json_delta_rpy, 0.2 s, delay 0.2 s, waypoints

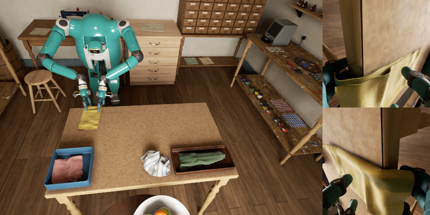R 589 -43 0, 68 18 -71, -72 0 -69, 78, tips 0 -48 146, 12 46 146, -12 48 146. L 602 42 -6, 68 -17 -71, 72 2 69, 84, tips 0 51 146, 12 -50 147, -12 -50 147. Base. Camera 1634 301 1000, -71 14 -69, 12 99 7

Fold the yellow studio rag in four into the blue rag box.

{"right": {"position": {"x": -3.2, "y": 0.1, "z": 3.7}, "rotation": {"roll": 0.0, "pitch": 0.8, "yaw": 0.0}, "grip": 0.59, "thumb": {"thumb_x": 0.0, "thumb_y": 3.8, "thumb_z": 0.0}, "index": {"index_x": 0.0, "index_y": -3.3, "index_z": 0.0}, "middle": {"middle_x": 0.0, "middle_y": -4.3, "middle_z": 0.0}}, "left": {"position": {"x": -8.8, "y": -0.1, "z": 3.9}, "rotation": {"roll": 0.0, "pitch": 0.0, "yaw": 0.1}, "grip": 0.49, "thumb": {"thumb_x": 0.0, "thumb_y": -14.0, "thumb_z": -0.7}, "index": {"index_x": 0.0, "index_y": 11.8, "index_z": -0.2}, "middle": {"middle_x": 0.0, "middle_y": 12.6, "middle_z": -0.2}}, "base": {"forward": -0.4, "left": -0.4, "turn_left": 0.0}}
